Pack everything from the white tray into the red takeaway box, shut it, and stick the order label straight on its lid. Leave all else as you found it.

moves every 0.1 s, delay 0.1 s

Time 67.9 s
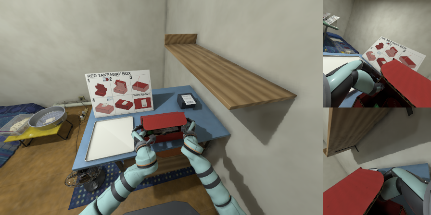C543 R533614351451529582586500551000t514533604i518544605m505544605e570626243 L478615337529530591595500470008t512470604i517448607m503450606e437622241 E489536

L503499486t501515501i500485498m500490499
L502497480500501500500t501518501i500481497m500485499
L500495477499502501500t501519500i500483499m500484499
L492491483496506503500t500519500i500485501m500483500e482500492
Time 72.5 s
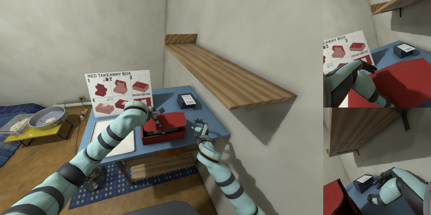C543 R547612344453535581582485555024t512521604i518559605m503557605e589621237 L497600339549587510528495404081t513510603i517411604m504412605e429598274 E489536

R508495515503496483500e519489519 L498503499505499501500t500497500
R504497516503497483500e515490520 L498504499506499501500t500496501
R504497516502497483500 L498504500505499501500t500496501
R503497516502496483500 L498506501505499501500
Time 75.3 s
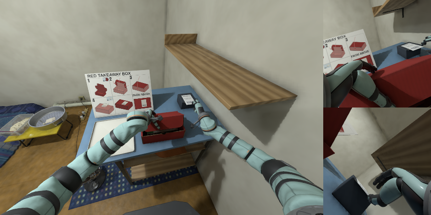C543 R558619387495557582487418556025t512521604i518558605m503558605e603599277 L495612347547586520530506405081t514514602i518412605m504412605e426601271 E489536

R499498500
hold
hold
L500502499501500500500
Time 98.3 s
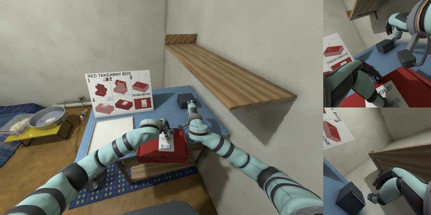C543 R543605367510564576498424564021t513523605i518556605m504556606e599605274 L511621338542590506502506400049t507510603i518447605m504451603e431599274 E489536

R499499500 L497502513
L497502512t499497501
L497501511t497496501
L498500510t496494501
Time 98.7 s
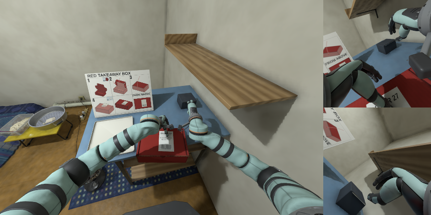C543 R543605367510564576498424565021t513523605i518556605m504556606e599605274 L511621343542591505502505400056t509514602i518447605m504444606e432597276 E489536

Lt495493502
L498500501t495492502
hold
hold
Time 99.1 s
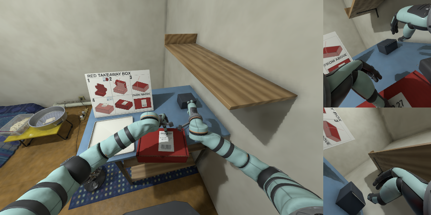C543 R543605367510564576498424564021t513523605i518556605m504556606e599605274 L510621346542591505502505400056t508514602i518447605m504444606e432596277 E489536

L498498500
L499496500
L499494500
L499493499t498495501
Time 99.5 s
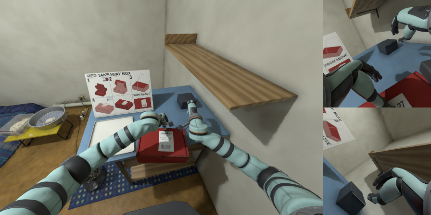C543 R543605366510564576498424565021t513523605i518556605m504556606e599605274 L510620346542591505502505400052t505510603i518447605m504444606e432595277 E489536

hold
L499497498
hold
hold
hold
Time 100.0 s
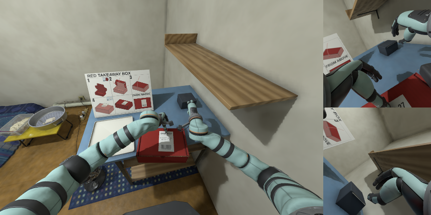C543 R543605366510564576498424564021t513523605i518556605m504556606e599605273 L510619346542591506502506400048t504506603i518447605m504444606e432595277 E489536

hold
hold
L498498499
hold
L499499499
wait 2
L499488495t508494501m500503499
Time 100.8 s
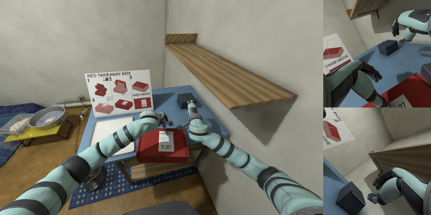C543 R543605366510564576498424564021t513523605i518556605m504556606e599605273 L510619346542591506502506400048t504506603i518447605m504444606e432595277 E489536

L499479488500501500500t508489501
L498485474500502500500t507489501
L498493461499503500500t503490500e486509490
L498497455498504500500t501489500e486510488
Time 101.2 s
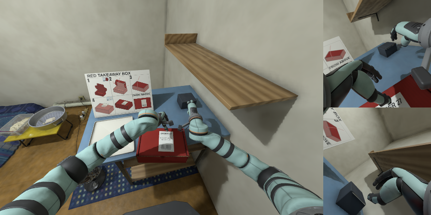C543 R543605366510564576498424564021t513523605i518556605m504556606e599605273 L510614342542590506501506400039t511498605i518447605m504446605e430596276 E489536

L497499453498504500500t500488500
L498500452498504500500t500487500
L498501452498505500500t500495500i500501500
L498500453498505501500t500495499i500504499m500502499
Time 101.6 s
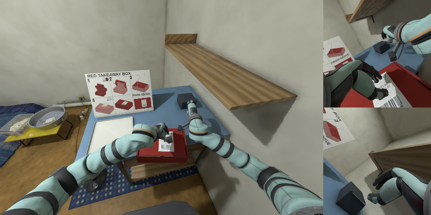C543 R543605366510564576498424564021t513523605i518556605m504556606e599605274 L509613320543590502495504400024t513483605i518447605m504447605e424602270 E489536

L497500453498504501500t500497500i500500499m499500500
L498500452498504500500t500497500i500500499m499500500e493510485
L498501453498504500500t501493499i500502500m500501500
L498507458498504500500t500497500i500499501m501500500
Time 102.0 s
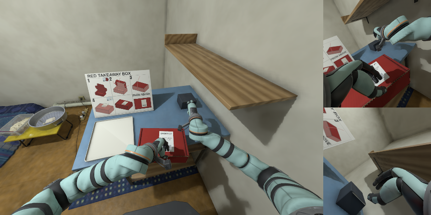C543 R543605367510564576498424564021t513523605i518556605m504556606e599605274 L508614300542591497489502401018t513478605i518448604m503447605e421607262 E489536

L498514465498504500500t500496499i500499500m501501500
L499521479t499500500i500498500m500499500
L499526492
L499529498e490502492
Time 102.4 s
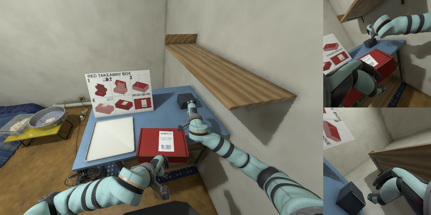C543 R543605367510564576498424564021t513523605i518556605m504556606e599605274 L508620286542590494484500401013t513474604i518448605m504448605e418612254 E489536

L500528499e491501494
L500526499e493501493
L499522499
L500512504
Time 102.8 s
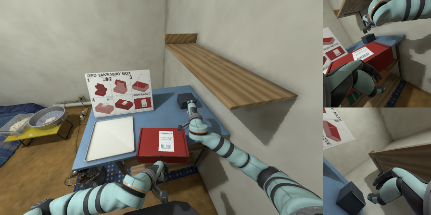C543 R543605366510564576498424564021t513523605i518556605m504556606e599605274 L508633285542590493484500401015t512474604i518447605m503447605e415613250 E489536

L501503509
L501499512
L501499514
L502498516
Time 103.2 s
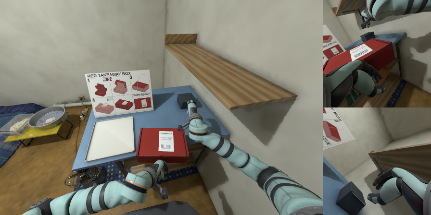C543 R543605367510564576498424564021t513523605i518556605m504556606e599605274 L508636289542590493484500401015t512474604i518447605m503447605e415612251 E489536

L502498517
L502498518
L501498518
L501498517m500499501e503492513
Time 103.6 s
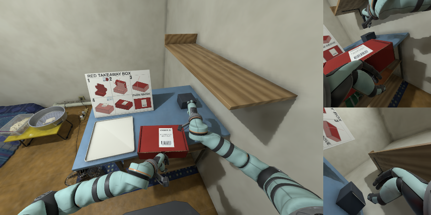C543 R543605367510564576498424564021t513523605i518556605m504556606e599605274 L509636297542590493484500401014t512474604i518447605m503447605e416610256 E489536

L502498518e503491514
L502499518
L502499517
L502498518
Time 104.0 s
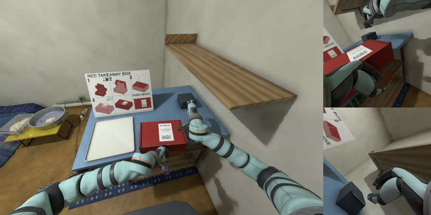C543 R543605367510564576498424564021t513523605i518556605m504556606e599605274 L510636305542590493484500401015t512474604i518447605m503447606e418607261 E489536

L502498518
L502498518
L502498517
L502498517
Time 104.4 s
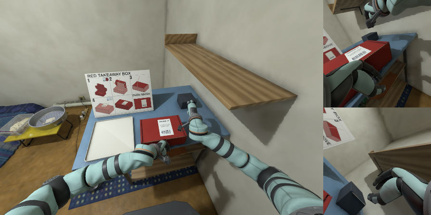C543 R543605366510564576498424565021t513523605i518556605m504556606e599605274 L511636312542590493484500401015t512475604i518447605m504447606e420605265 E489536

L501498515
L500498509
Lm500499499
hold
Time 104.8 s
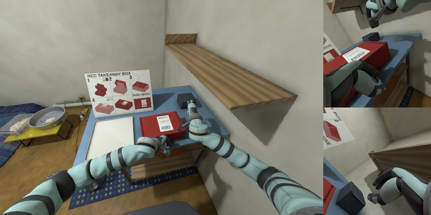C543 R543605366510564576498424565021t513523605i518556605m504556606e599605274 L512636320542590493484500401015t512475604i518447605m504447606e422603268 E489536

L499499499
hold
Lm500499501
L500495497
L501486492
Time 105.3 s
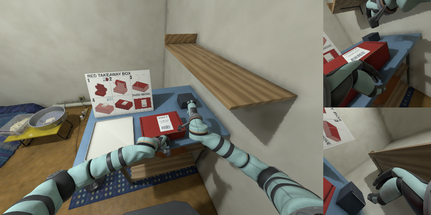C543 R543605366510564576498424564021t513523605i518556605m504556606e599605274 L512636320542590493484500401015t512475604i518447605m504447605e422603268 E489536

L503476490500498500500
L502465494500496500500m500501500e504491510
L501459502500494500500e505486515
L500463512500493500500
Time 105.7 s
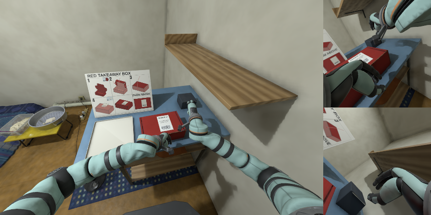C543 R543605366510564576498424564021t513523605i518556605m504556606e599605274 L513624318542590495489500401015t512475604i518447605m504446605e423601270 E489536

L499472521500493500500
L498486529500494500500
L497498532500495500500
L497504528500496500500
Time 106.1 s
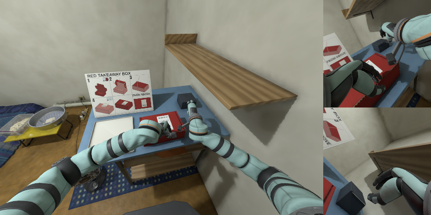C543 R543605366510564576498424565021t513523605i518556605m504556606e599605274 L513615328543591499498499400015t512475604i518447605m504447605e426595276 E489536

L497508521501497500500
L498510510501498500500
L498509504
L497505508
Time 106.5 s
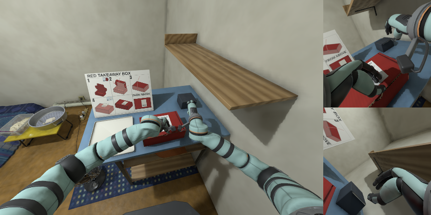C543 R543605366510564576498424565021t513523605i518556605m504556606e599605273 L512619336542591500502499400015t512475604i518447605m504447605e429594277 E489536

L496501512
L494499514
L494499515
L494499515m500497501
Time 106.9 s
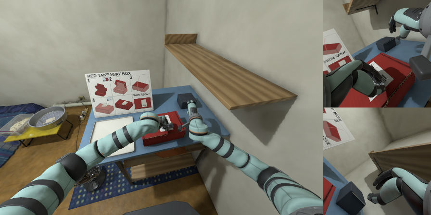C543 R543605366510564576498424564021t513523605i518556605m504556606e599605274 L510620342542591500502499400014t512475604i518447605m504449605e429593278 E489536

L495499514
L495499514m499496501
L495500514m499495502
L495500514
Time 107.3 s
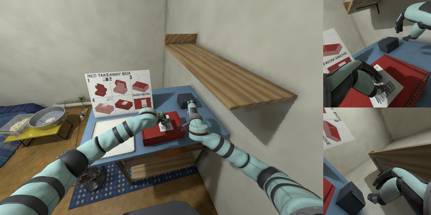C543 R543605366510564576498424564021t513523605i518556605m504556606e599605274 L508620348542591500502499400014t512475604i518447605m504449604e430590280 E489536

L495500512m500494503
L497500506m500493503
hold
Lm499492503
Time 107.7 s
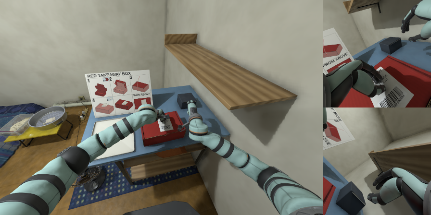C543 R543605367510564576498424564021t513523605i518556605m504556606e599605274 L507620354542591501502500400014t512475604i518447605m504450604e431588282 E489536

Lm499492504
R499496499 L498496499t500505500i500494500m499486503e498496502
R499489499 L495486498t500511501i500489501m500481503e494492503
R499483499 L490476495t500514500i500486500m500477500e488492503
R499480499 L481471490i500490500m500491499
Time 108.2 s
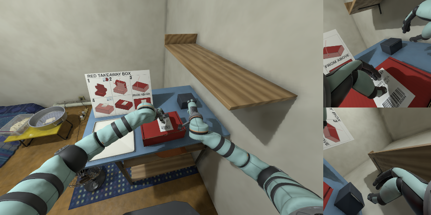C543 R543602366510564576498424565021t513523605i518556605m504556606e599604274 L505617353542591501503500400032t512481605i518440605m503434607e430587282 E489536

R499480498 L472472485m500500499
R499481498 L463476480m500505499
R499485498 L458480477
R499491499 L456482477
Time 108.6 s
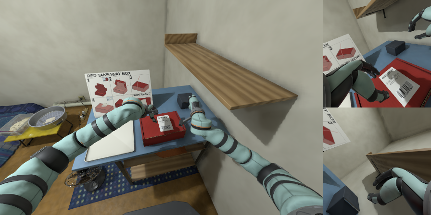C543 R543595366510564576498424565021t513523605i518556605m504556606e599603276 L492606346542591501503500400045t512489604i518432605m503430605e417585280 E489536

L456482477m500501500
L456482477
L460484479
L468487482
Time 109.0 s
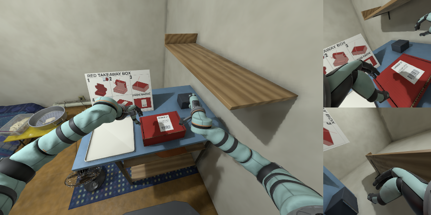C543 R543593366510564576498424565021t513523605i518556605m504556606e599602277 L473598337542591502503501400045t512489604i518432605m503432605e400582271 E489536

L478491487
L490495493
hold
hold
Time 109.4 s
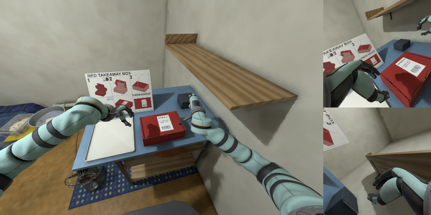C543 R543593366510564576498424564021t513523605i518556605m504556606e599603277 L466596333542591501502500400045t512489604i518432605m503432605e391579265 E489536

hold
hold
hold
hold
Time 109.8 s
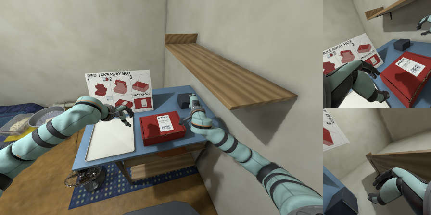C543 R543593366510564576498424564021t513523605i518556605m504556606e599603277 L466596333542591501502500400045t512489604i518432605m503432605e391579265 E489536

R500498499
hold
hold
hold
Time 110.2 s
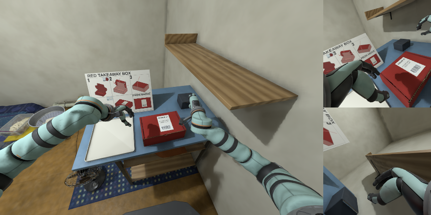C543 R543593366510564576498424565021t513523605i518556605m504556606e599602277 L466596333542591501502500400045t512489604i518432605m503432605e391579265 E489536

done
